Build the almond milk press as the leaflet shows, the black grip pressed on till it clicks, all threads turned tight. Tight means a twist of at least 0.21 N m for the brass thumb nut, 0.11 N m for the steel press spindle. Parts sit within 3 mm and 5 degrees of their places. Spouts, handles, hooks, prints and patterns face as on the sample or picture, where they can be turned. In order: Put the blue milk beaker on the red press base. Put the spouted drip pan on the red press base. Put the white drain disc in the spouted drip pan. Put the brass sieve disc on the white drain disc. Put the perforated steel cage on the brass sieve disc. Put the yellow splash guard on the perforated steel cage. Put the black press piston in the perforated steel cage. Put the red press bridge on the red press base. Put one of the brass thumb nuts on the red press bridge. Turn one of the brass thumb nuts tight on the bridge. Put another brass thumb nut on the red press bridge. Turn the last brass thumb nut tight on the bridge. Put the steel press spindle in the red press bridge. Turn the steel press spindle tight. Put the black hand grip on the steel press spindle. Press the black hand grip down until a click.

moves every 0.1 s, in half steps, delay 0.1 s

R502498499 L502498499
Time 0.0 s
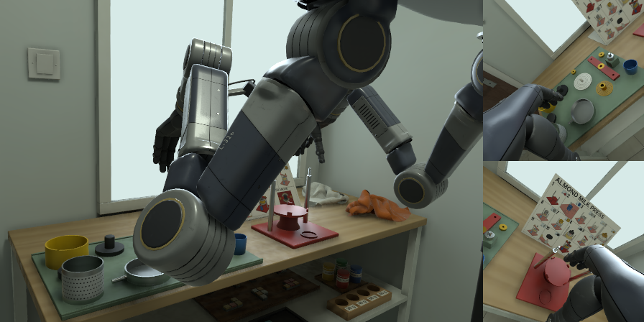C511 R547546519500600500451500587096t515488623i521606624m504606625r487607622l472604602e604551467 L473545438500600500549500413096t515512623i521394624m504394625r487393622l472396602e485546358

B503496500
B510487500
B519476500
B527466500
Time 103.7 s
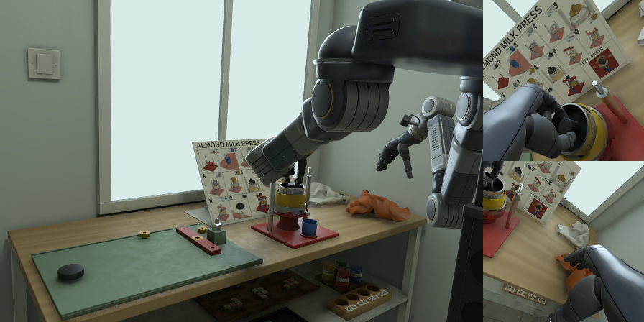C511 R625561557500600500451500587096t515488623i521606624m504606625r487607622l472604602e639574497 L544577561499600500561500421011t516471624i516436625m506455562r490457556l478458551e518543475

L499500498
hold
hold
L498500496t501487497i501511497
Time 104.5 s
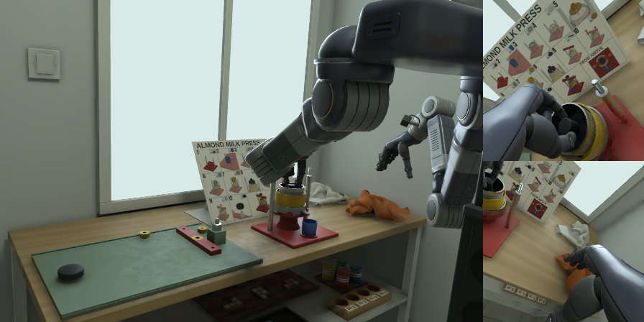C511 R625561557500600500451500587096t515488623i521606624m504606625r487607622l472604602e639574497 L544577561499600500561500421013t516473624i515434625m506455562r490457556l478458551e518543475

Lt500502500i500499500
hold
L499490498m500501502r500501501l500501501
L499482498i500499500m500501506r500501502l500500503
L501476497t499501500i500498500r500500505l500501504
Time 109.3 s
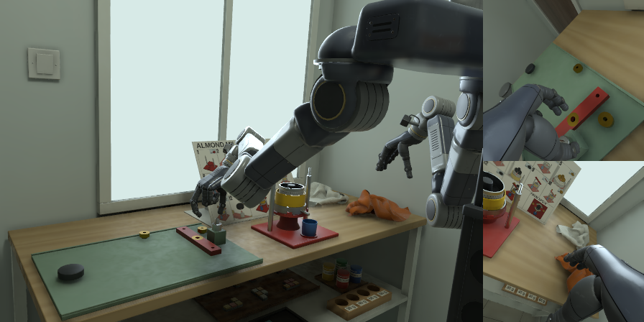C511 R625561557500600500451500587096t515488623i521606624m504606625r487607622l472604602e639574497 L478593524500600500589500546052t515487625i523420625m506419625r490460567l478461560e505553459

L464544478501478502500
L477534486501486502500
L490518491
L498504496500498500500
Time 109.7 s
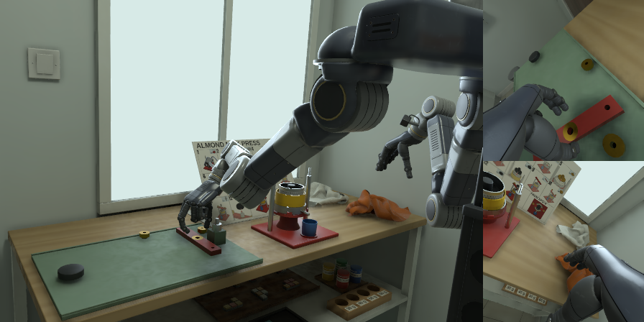C511 R625561557500600500451500587096t515488623i521606624m504606625r487607622l472604602e640574497 L471602520500600500580500559052t515487625i523420625m506419625r490460567l478461560e504553459

hold
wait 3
L502498499
hold
hold
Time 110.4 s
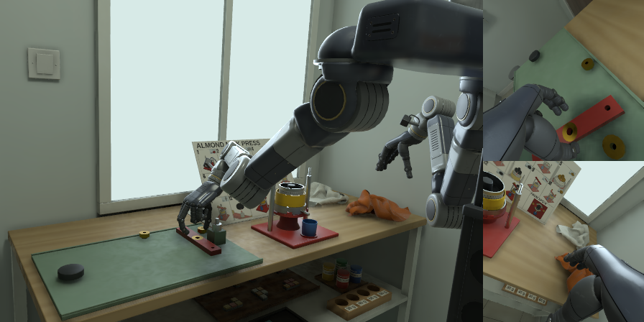C511 R625561557500600500451500587096t515488623i521606624m504606625r487607622l472604602e640574497 L471603520500600499580500560052t515487625i523420625m506420625r490460567l478461560e505553459

hold
L500514500
L500528500
L501530497
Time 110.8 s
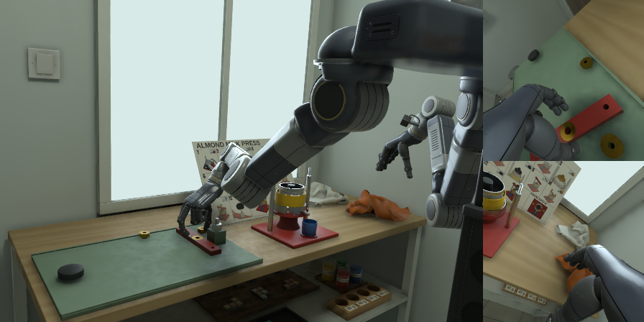C511 R625561557500600500451500587096t515488623i521606624m504606625r487607622l472604602e640574497 L471606521500600499580500560052t515487625i523420625m506420625r490460567l478461560e505553460

L501524497
L501514497
hold
hold
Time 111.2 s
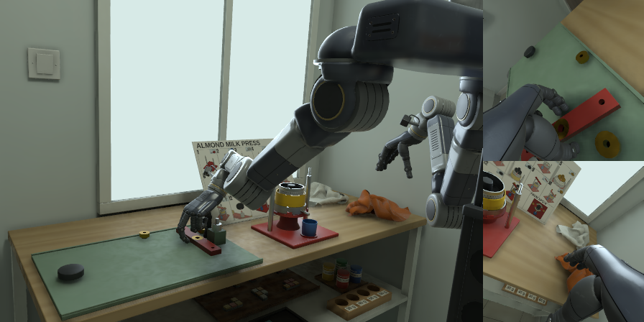C511 R625561557500600500451500587096t515488623i521606624m504606625r487607622l472604602e640574497 L471609520500600499580500560052t515487625i523420625m506420625r490460567l478461560e506554460

hold
Lt500495499i500505500m500505500
hold
Lt500495500i500505500m500505500
Lt500496500i500505500m500505500
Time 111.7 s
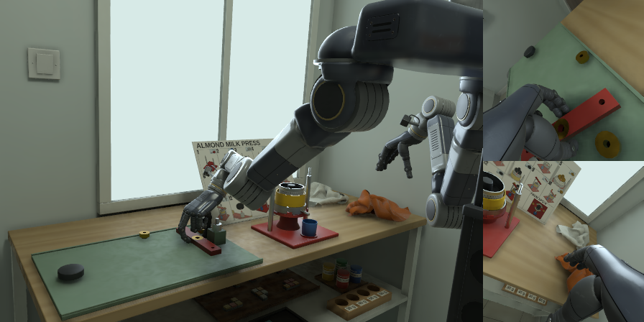C511 R625561557500600500451500587096t515488623i521606624m504606625r487607622l472604602e640574497 L471609520500600499580500560043t515482624i523425625m506424625r490460567l478461560e506554459

Li500505500m500504500
Lt500496500i500505500m500504500
Li500505500m500504500
Lt500496500i501500500m500504500
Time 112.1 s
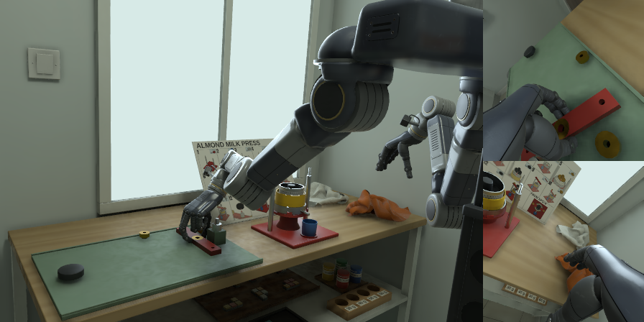C511 R625561557500600500451500587096t515488623i521606624m504606625r487607622l472604602e640574497 L471609520500600499580500560034t515479624i523429625m506429625r490460567l478461560e506554459

Lt500496500i500499500m500502500
Lt500495499i500504499m500502499r500500499
Lt501482496i499511498m500508497r500500497l500500498
Lt503471490i498517495m499515494l501500497
Lt503467488i498517495m499517494r500500497
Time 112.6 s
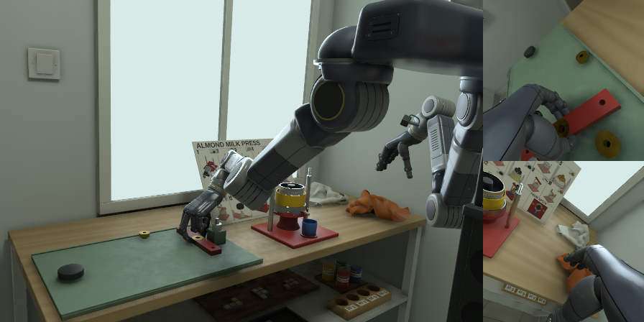C511 R625561557500600500451500587096t515488623i521606624m504606625r487607622l472604602e640574497 L471609520500600499580500560029t515475624i524432625m506431625r490460564l479461558e506554459

Lt503466487i498518494m499517493r500500497l501499497
L499490498r500500497
L499478498r500500497l501500498
L500458500r500500497l500500498
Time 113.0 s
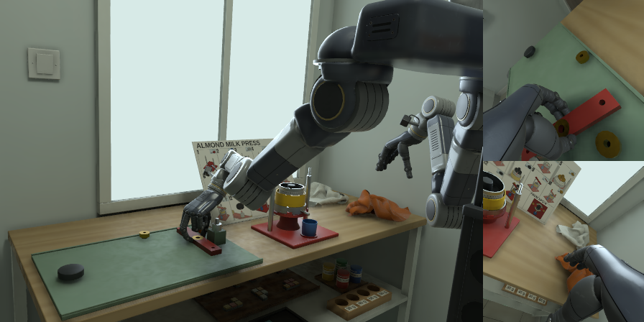C511 R625561557500600500451500587096t515488623i521606624m504606625r487607622l472604602e640574497 L471608520500600499580500560028t515475624i524432625m506432625r490460561l479460555e506554459

L504436498500502500500
L510418502500508500500i497518495r500499497l500500498
L519408509500514500500
L533408516500522500500l500499498e487478510
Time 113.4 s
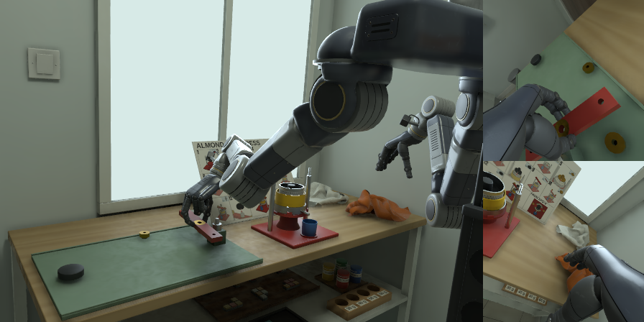C511 R625560557500600500451500587096t515488623i521606624m504606625r487607622l472604602e640574497 L473593522500600500584500555028t515475624i524432625m506432625r490459558l479460553e503552459

L549416527500532500500e488476512
L564426536500540500500i498518494r499499499e479462516
L577436541500546500500e480454520
L584442542500548500500e495462524
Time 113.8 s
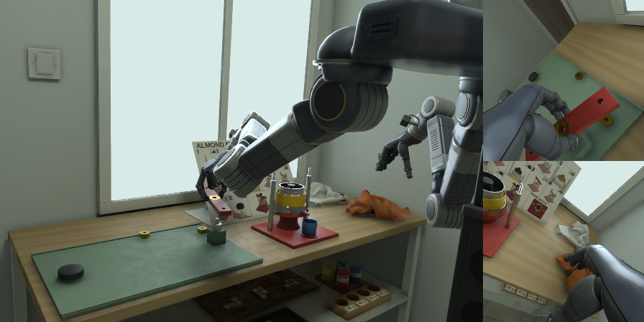C511 R625561557500600500451500587096t515488623i521606624m504606625r487607622l472604602e640574497 L486577529499600500596501528028t515475624i524432625m506432625r490458556l478459551e500545462

L587446545499550498500r500498499l500499499e509472531
L585448546499552498500e514474533
L585444546500550500500e516470532
L585444544500550500500e519468533
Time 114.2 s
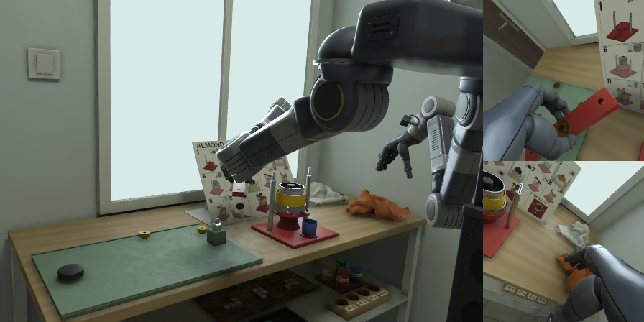C511 R625561558500600500451500587096t515488623i521606624m504606625r487607622l472604602e640574497 L505566540500600500599500490028t515475624i524432625m506432625r490457556l478458550e502539469

L585448544500550500500e522466534
L585452544500550500500e525470533
L585460546502550499500e527470532
L586468547501550497500e530474528
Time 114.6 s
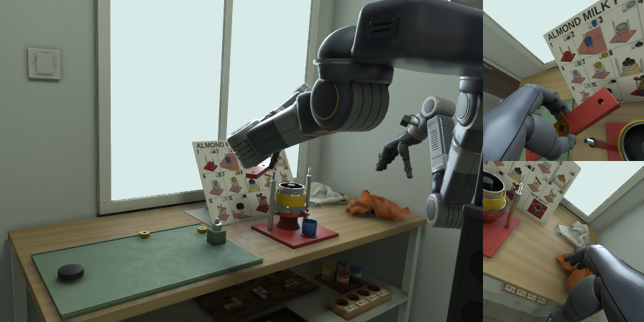C511 R625561557500600500451500587096t515488623i521606624m504606625r487607622l472604602e640574497 L524557551499600500588501453028t515475624i524432625m506432625r490457556l478458550e508532476

L587476545499550498500e534478527
L579486540500544500500e531484521
L565496533502536499500e524490516
L547504523502526499500e517496508
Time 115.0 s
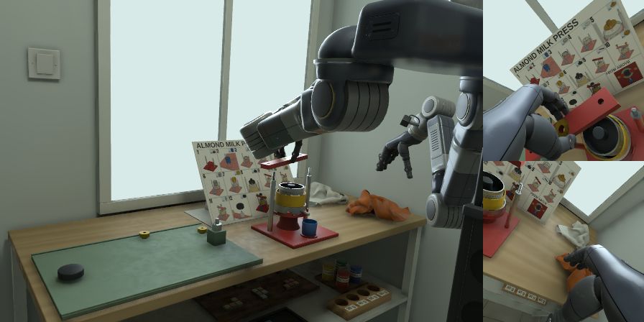C511 R625561558500600500451500587096t515488623i521606624m504606625r487607622l472604602e640574497 L542554560500600499567500426028t515475624i524432625m506432625r490457556l478458550e514529481

L527512512500516500500e512502503
L512512503500508500500e506506499
L502504499e498504496
hold
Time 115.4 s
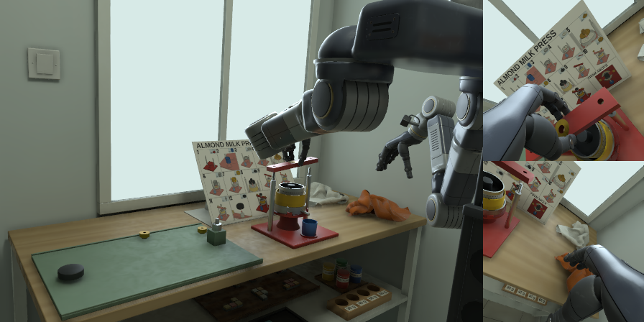C511 R625561558500600500451500587096t515488623i521606624m504606625r487607622l472604602e639574497 L546558563500600499561500421028t515475624i524432625m506432625r490457556l478458550e516529482

hold
hold
hold
hold
L498492495
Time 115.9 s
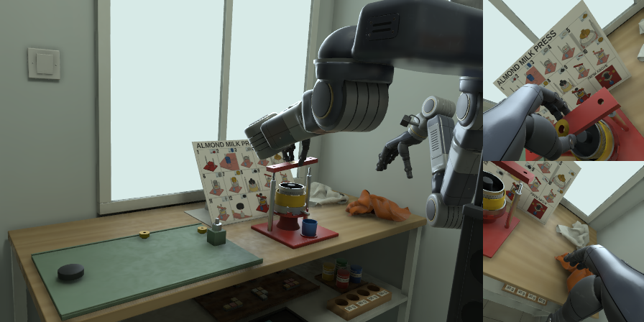C511 R625561558500600500451500587096t515488623i521606624m504606625r487607622l472604602e640574497 L546557563500600500561500421028t515475624i524432625m506432625r490457556l478458550e516529482

hold
hold
hold
L501504497499502503500
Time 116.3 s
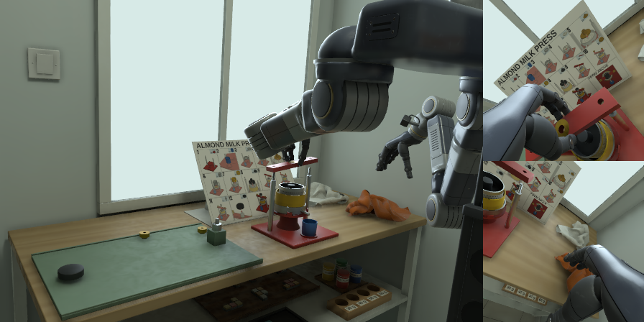C511 R625561558500600500451500587096t515488623i521606624m504606625r487607622l472604602e640574497 L546557562500600500561500421028t515475624i524432625m506432625r490457556l478458550e516529482

L501514497497504508500
L501516497
L501510497
L500504496
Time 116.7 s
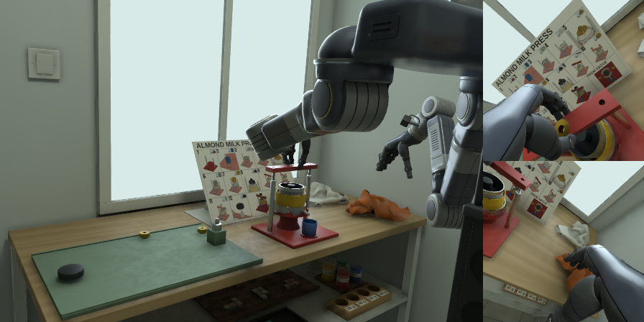C511 R625561558500600500451500587096t515488623i521606624m504606625r487607622l472604602e640574497 L546561563496600498560501420028t515475624i524432625m506432625r490457556l478458550e517530482

hold
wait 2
Lt504466486i497518494m500516494
L498494496
L498486496
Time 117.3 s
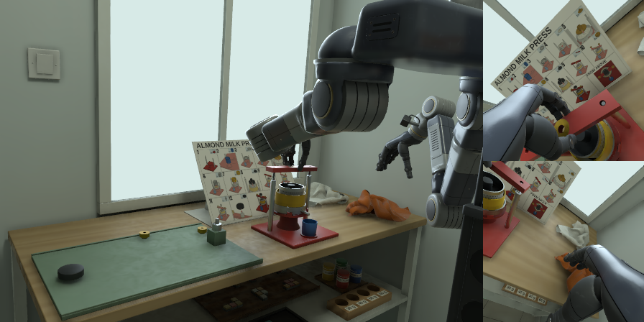C511 R625561558500600500451500587096t515488623i521606624m504606625r487607622l472604602e639574497 L546561563496600498560501420028t515475624i523432625m506432625r490457556l478458550e517531481

L498478496
L500474496
L501476497
L501482497
